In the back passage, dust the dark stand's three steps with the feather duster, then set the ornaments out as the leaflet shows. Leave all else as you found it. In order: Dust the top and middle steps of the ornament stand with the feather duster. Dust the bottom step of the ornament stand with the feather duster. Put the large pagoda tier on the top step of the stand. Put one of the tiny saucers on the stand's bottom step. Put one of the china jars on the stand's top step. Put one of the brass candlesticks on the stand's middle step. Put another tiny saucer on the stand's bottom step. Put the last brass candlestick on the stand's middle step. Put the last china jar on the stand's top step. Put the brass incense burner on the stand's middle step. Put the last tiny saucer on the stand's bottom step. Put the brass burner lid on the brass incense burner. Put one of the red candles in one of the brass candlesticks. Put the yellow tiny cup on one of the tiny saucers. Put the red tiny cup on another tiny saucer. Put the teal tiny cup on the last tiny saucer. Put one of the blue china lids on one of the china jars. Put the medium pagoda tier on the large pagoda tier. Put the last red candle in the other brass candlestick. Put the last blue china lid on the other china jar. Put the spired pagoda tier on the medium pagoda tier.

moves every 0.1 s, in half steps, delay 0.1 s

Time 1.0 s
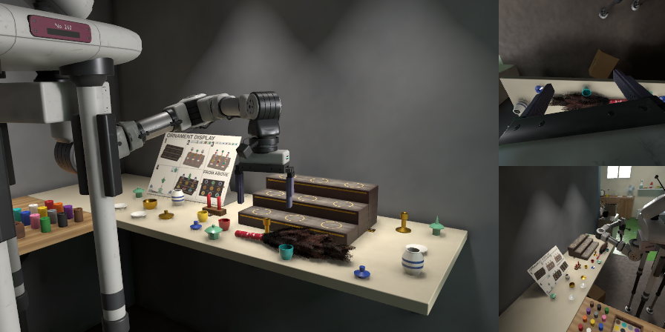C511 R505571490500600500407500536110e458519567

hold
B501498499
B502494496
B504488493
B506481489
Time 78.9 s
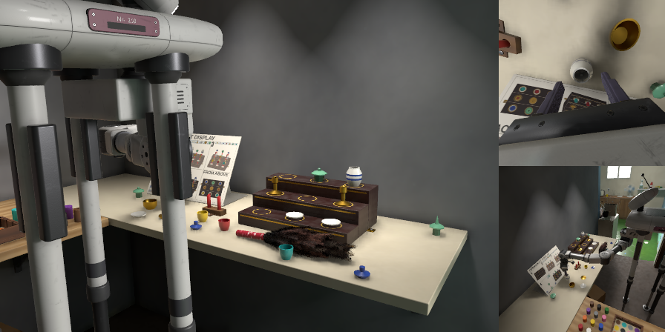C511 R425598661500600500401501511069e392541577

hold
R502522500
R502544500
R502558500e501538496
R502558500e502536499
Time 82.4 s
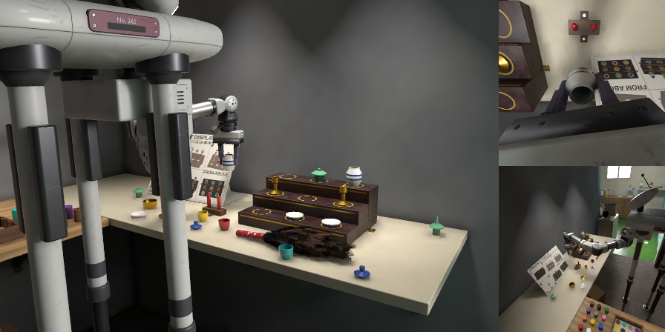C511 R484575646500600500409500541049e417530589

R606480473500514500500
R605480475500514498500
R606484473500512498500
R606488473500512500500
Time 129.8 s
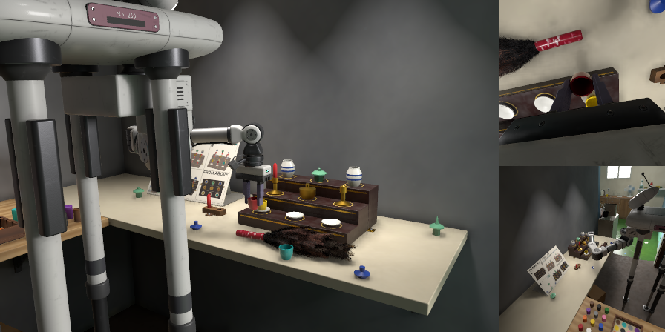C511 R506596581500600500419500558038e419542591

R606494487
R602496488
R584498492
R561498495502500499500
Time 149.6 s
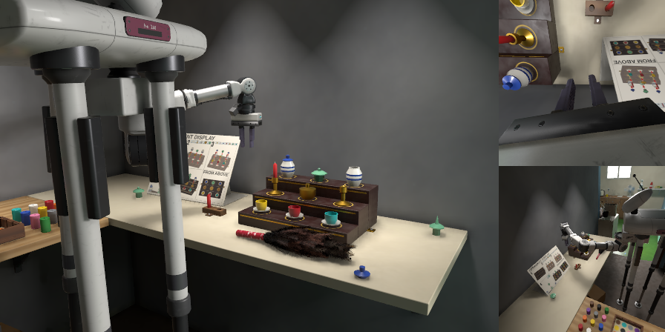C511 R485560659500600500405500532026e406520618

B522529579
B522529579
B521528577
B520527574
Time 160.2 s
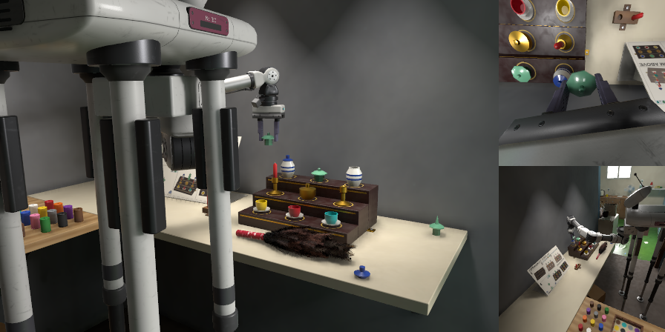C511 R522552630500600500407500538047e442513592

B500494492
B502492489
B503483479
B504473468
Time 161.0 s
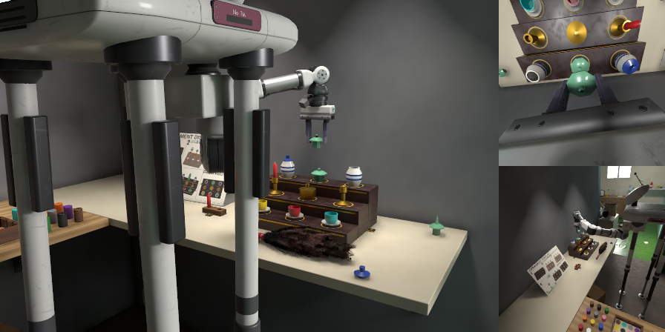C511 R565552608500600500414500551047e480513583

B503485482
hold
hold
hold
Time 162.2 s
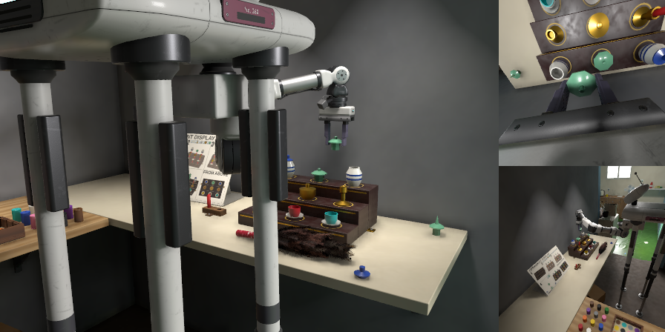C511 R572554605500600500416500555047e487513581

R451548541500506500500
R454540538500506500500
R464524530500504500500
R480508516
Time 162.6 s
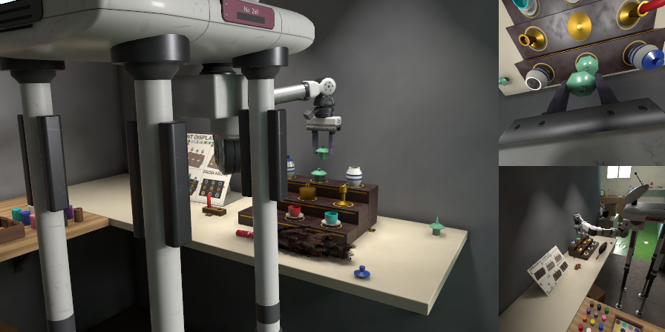C511 R561563613500600500419500558047e478519582

hold
R500498502
R500500500
R500504500
R500520500
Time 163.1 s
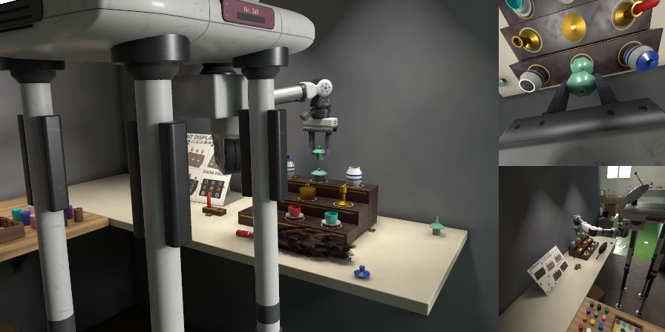C511 R561563614500600500419500558047e477519582

R502538500
R502542500
R500536500
R498526500
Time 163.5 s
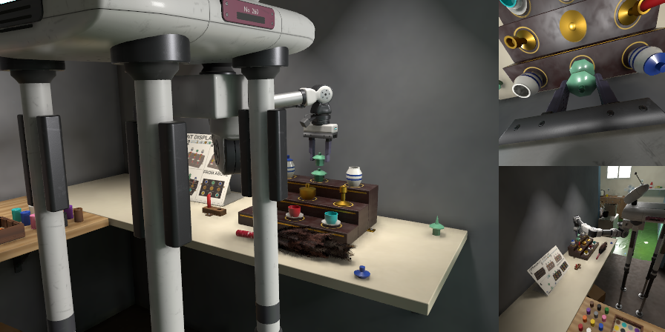C511 R561570614500600500419500558047e477523582

R500520500
R500512500
hold
hold
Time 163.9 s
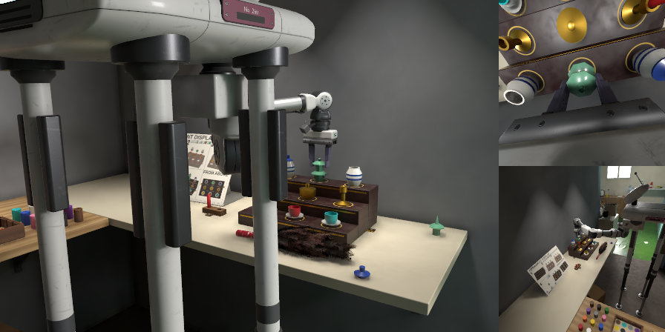C511 R561574614500600500419500558047e476525582

R500502500500502500514
hold
R500500500
hold
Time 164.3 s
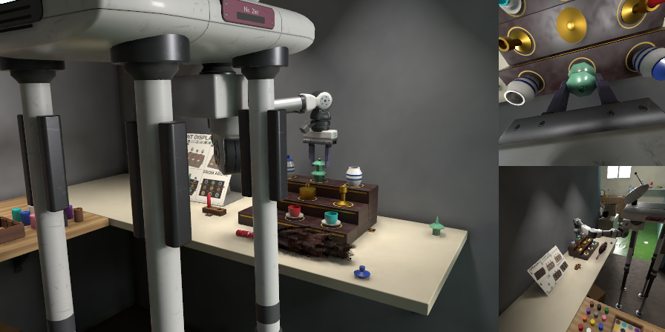C511 R561574614500600500419500559060e476525582

hold
hold
hold
R500476500
R498452501500498500471
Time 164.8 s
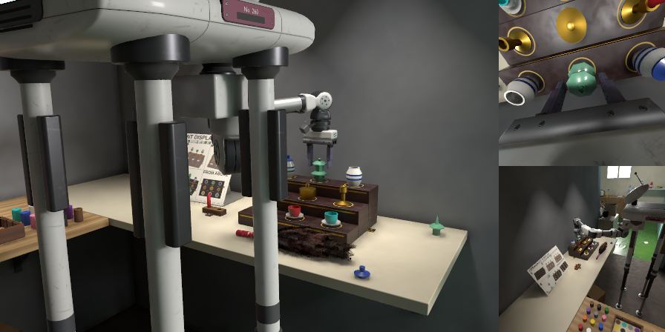C511 R561572614500600500419500559061e476524582

R485438502500496500500
R468442506500494500500
R437458513500492500500
R409478519500490500500
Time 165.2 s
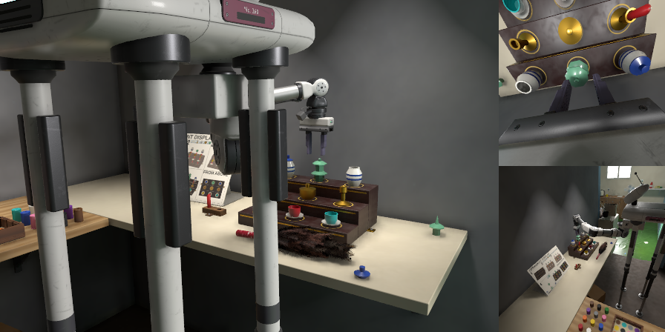C511 R554561615500600500417500556032e472518580

R394494521498488500500
R394504521498486500500
R394514521500484500500
R394518521500484500500
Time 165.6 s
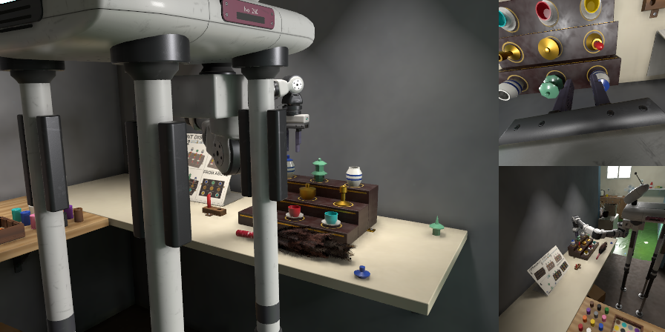C511 R534560619501600500412501548032e458519576

R394520521500484500500
R396524520500486502500
R398528520500486502500
R398532522500484500500
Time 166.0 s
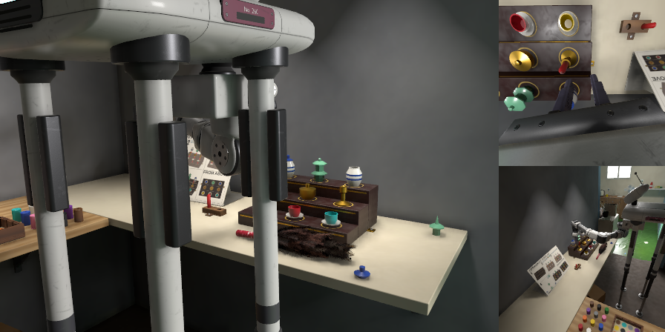C511 R509566624501600500407501537032e440523567

R398534520500484500500
R398536520500484500500
R400540521500484502500
R403544519500484502500
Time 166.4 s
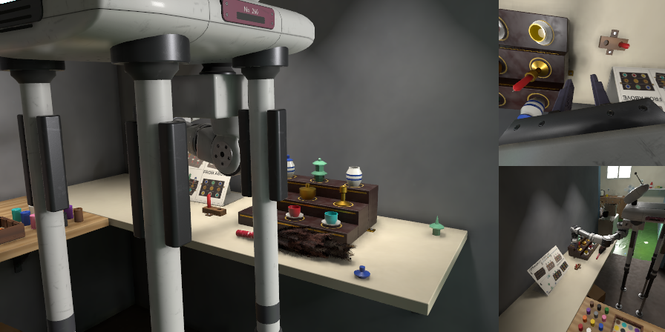C511 R487574628501600500403501526032e429528560

R407550518500486500500
R409554519500486500500
R413562518500488500500
R422566514500488500500
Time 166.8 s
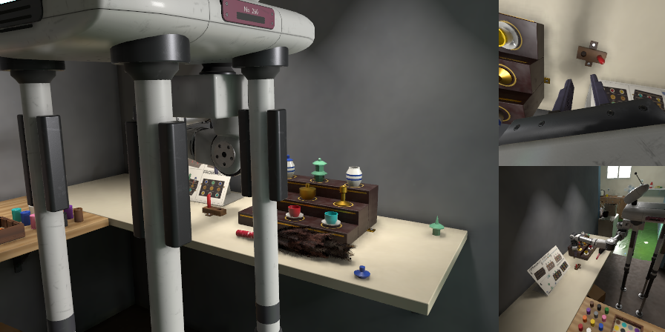C511 R468585632501600499401501516032e423533554

R442562510502490500500
R466550506501494502500
R484528504500496502500
hold
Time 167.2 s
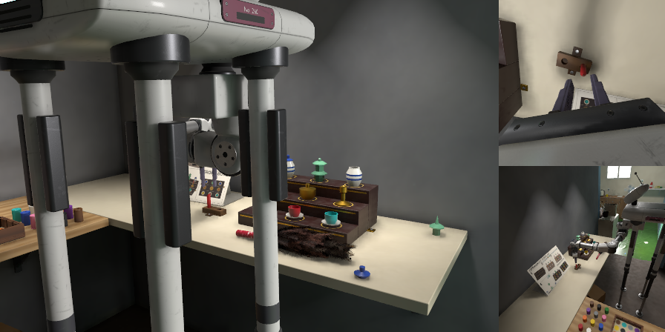C511 R459596634501600500401501510032e421539552

R500500500
hold
hold
hold
R500516500
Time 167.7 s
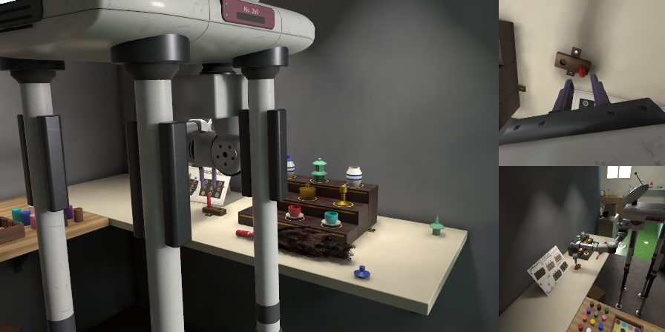C511 R459596634500600499401500510032e421539552

R500534500
R500548500
R500550500
R500544500
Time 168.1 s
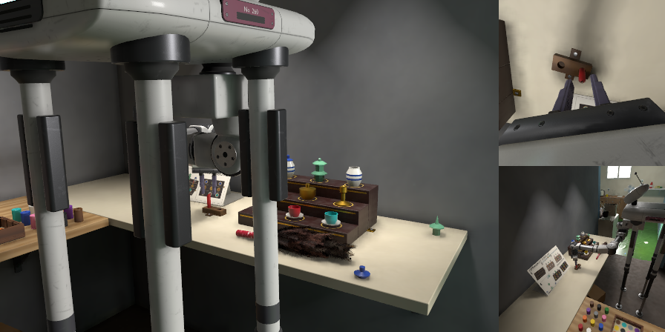C511 R459605634500600499401500510032e421543552

R500532500502500500468
R498518500
hold
hold
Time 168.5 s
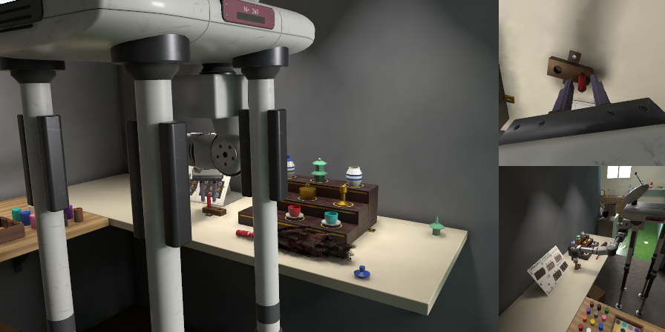C511 R459609634500600500401500510032e421545551

hold
hold
hold
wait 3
R500488500
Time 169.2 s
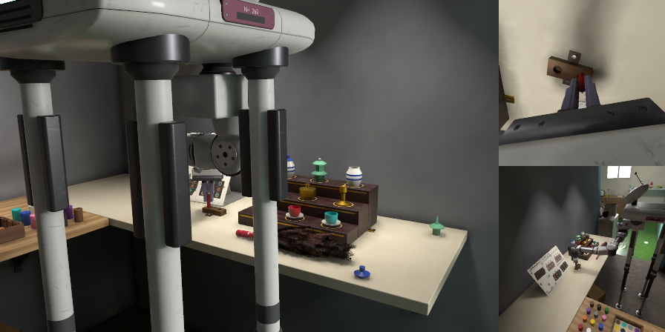C511 R459609634500600500401500510012e421545551

R500474500
R500462500
R504456499498502500500
R519440490498506500500
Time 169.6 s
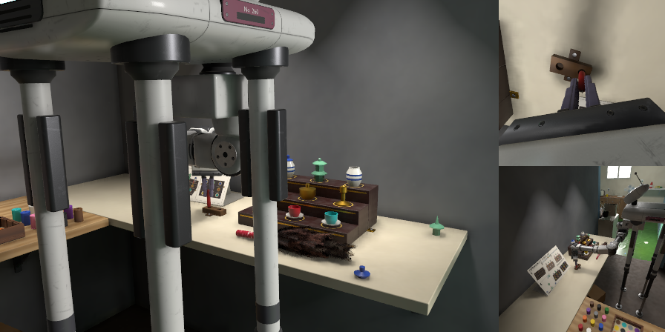C511 R459602633500600500401500511012e421541551

R538422481500508500500e500470500
R559420469500510500500e503468503
R575430463500510498500
R587442458500512500500
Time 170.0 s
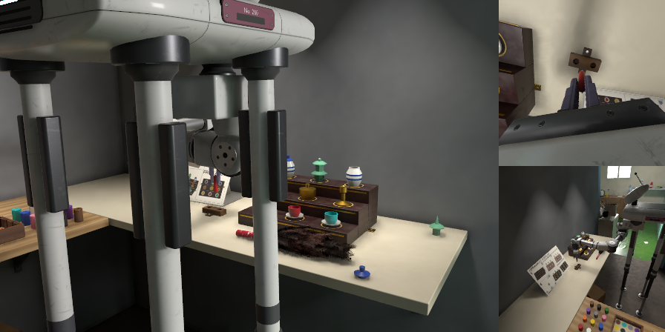C511 R469588629500600500401500517012e421536552

R592448455498512500500
R595456451498512500500
R596460452498512500500
R596466452500514498500
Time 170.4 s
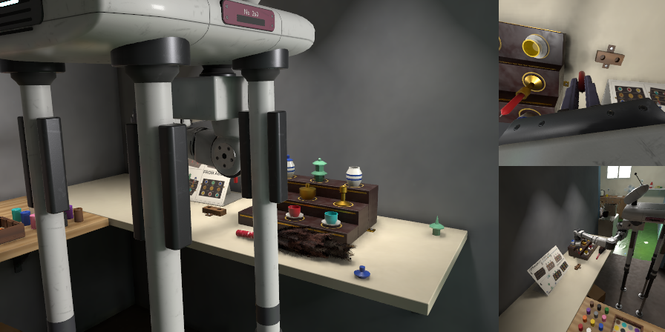C511 R488577619500600500403500525012e424530554

R598468452500514498500
R599472450500514500500
R601474449498514500500
R599476450498514500500
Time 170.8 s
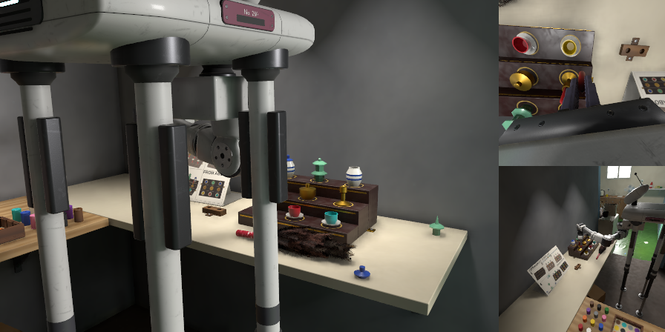C511 R509571609500600500406500535012e431525561

R599478450500514500500
R601478449500514498500
R601480449500512498500
R601484451500512500500
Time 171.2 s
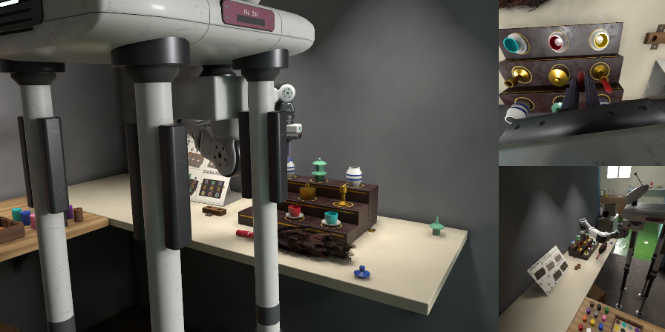C511 R533565597501600500411500545012e447520571

R601488449500514500500
R603490449498512500500
R601492449499512498500
R601496449500512498500
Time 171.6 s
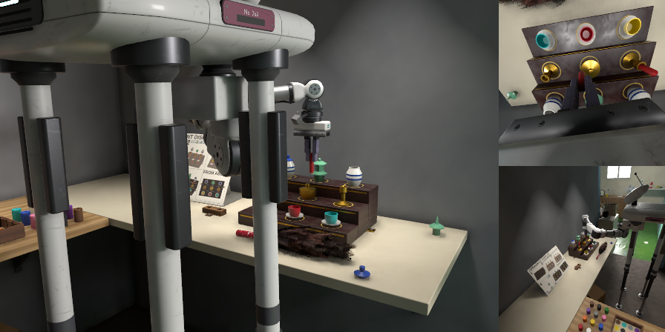C511 R552563587500600499415500552012e460518576

R599500450500510498500
R582506459500508500500
R559510471500506500500
R531508485
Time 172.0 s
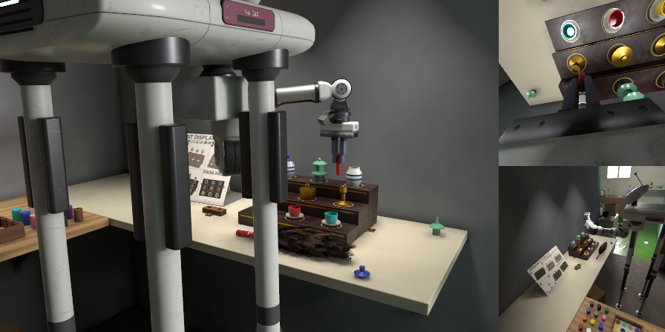C511 R572564577500600500419500558012e482516581

hold
hold
hold
R500520500
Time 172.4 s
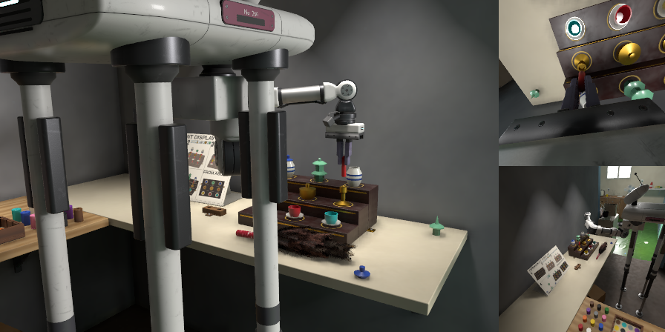C511 R573564577501600500419501559012e483516581

R500536500
R500540500
R500532500
R500526500
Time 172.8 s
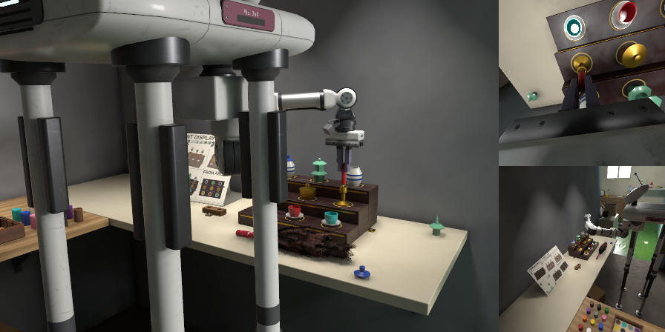C511 R573572577500600500419501558012e483520582

R500522498
R500520500
R500522500
R500524500
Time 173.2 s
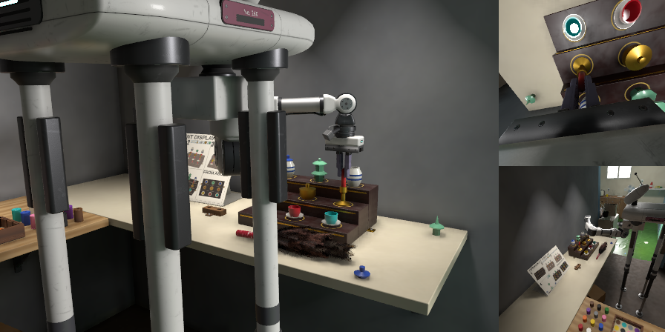C511 R573575577501600500419501558012e483521582

R500526500
hold
R500516500
hold
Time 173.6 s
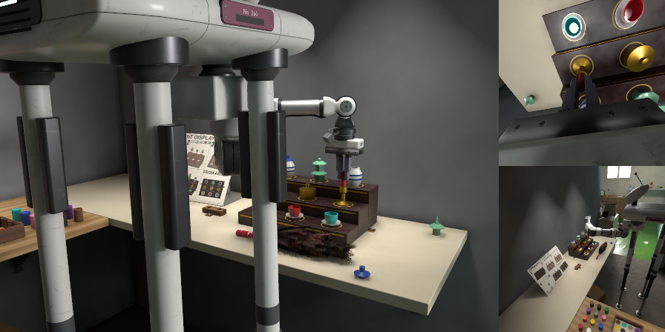C511 R573577577501600500419501558012e483522583

hold
R500508500500502500514
R500502500
R500500500
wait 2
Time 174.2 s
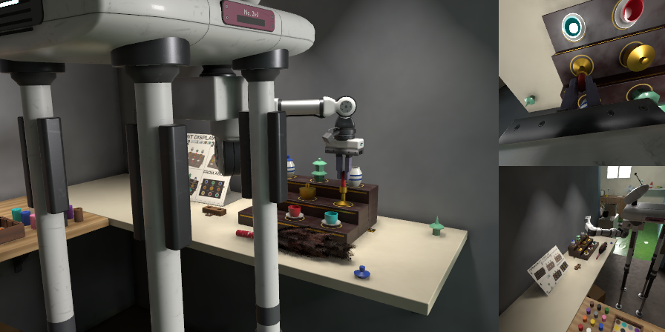C511 R573577577501600500419500559027e483522583

hold
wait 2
R500474500
R499450496500500500505
R498442483
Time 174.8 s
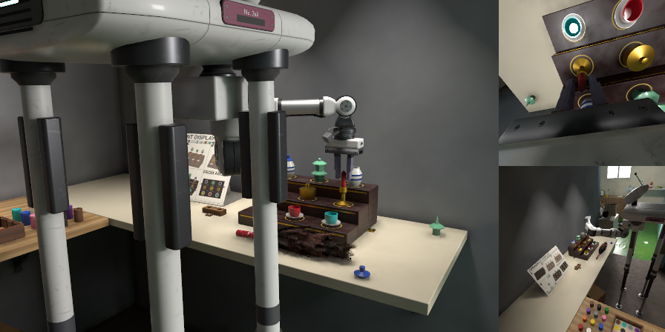C511 R573573576501600500419501559026e483519582

R497454462
R494482433
R492510407
R491530395
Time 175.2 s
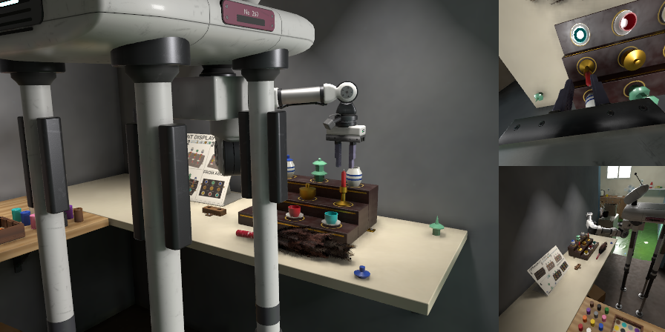C511 R572566566501600501419500559031e483516581

R491538395
R491544397
R493548397
R492550399
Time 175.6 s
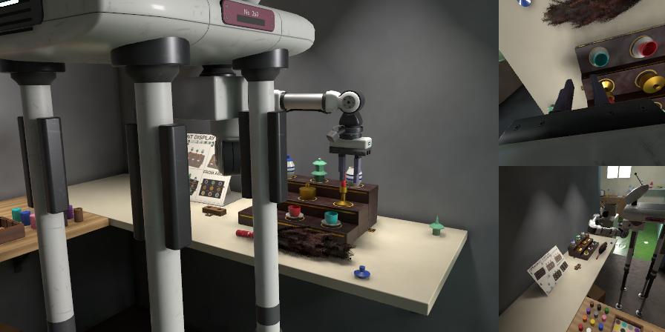C511 R570575544501600501419500559031e489516582

R492552401
R492554401
R492556401
R491556403498500500500
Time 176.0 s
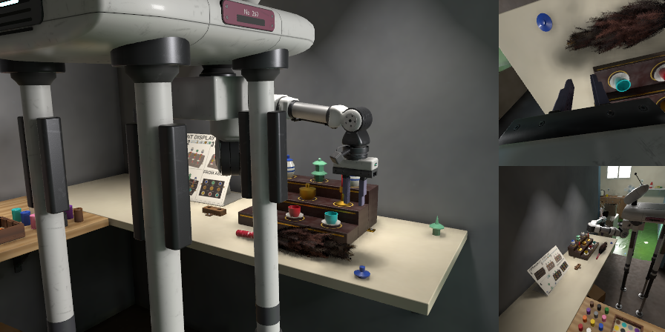C511 R569586523501600501419500559031e503518581

R493556405
R492558407
R492560409
R494552426
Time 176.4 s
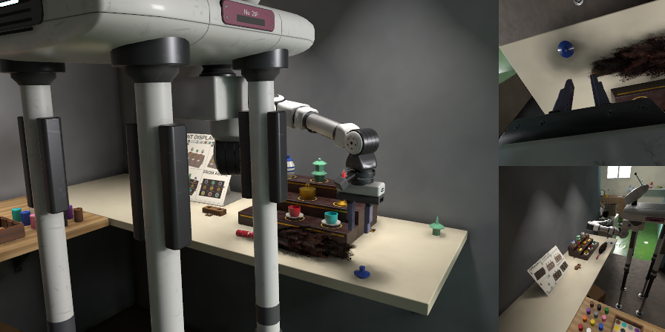C511 R567598503501600500419500559031e523522577

R497538448
R498520475
R498508491
hold
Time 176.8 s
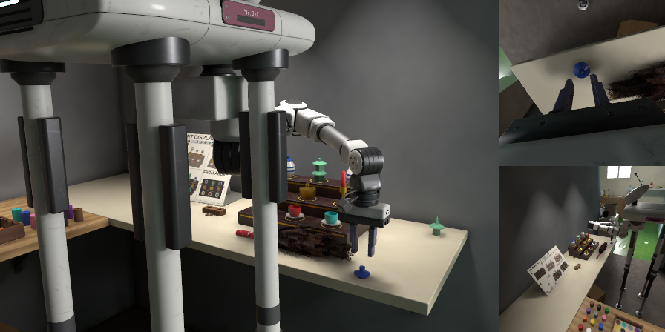C511 R567605493501600500419500559031e531525574

hold
hold
hold
R502522500
R501546502
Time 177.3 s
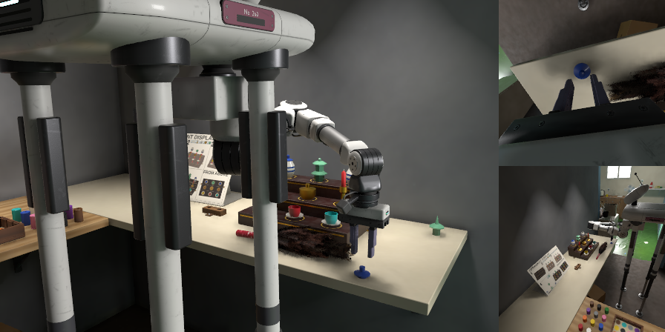C511 R566606493501600500419501559031e532526574

R501552502
R500540500500500500469
R500522500
R500510500
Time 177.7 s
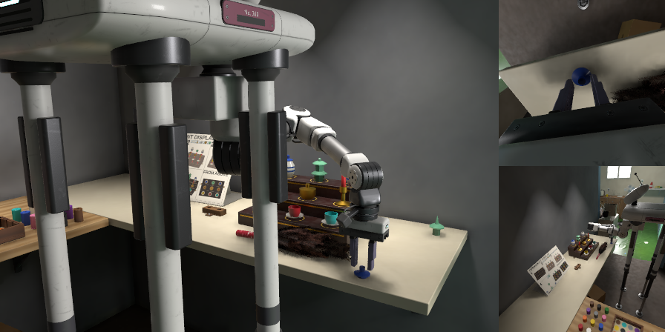C511 R567615493501600500419501559031e533531574

hold
hold
hold
hold
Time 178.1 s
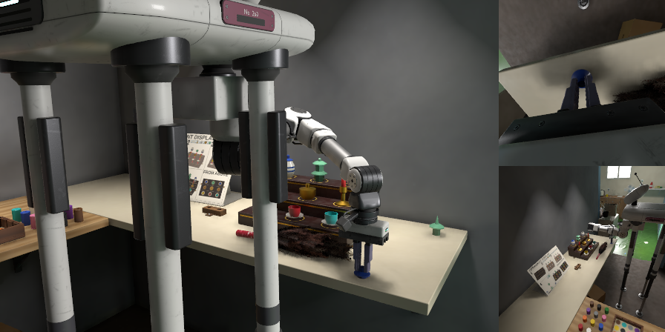C511 R567616493501600500419501559012e533531574

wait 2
R503480503
R506458510
R512434526
R519420542
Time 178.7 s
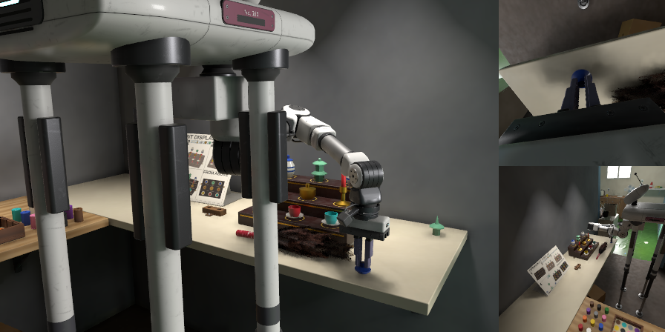C511 R567610495501600500419501559012e530526575

R523416555
R525420566
R525426574500498500500
R525430580
